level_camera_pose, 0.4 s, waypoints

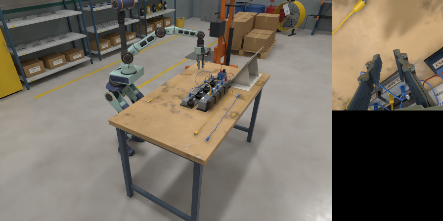R 304 830 2089, 5 99 -12, 89 0 46, 29. Base. Camera 944, -1 53 85, 100 2 0
R576707772505599488589500546029 B500500500

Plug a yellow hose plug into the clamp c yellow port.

R562709773496598518599501514029
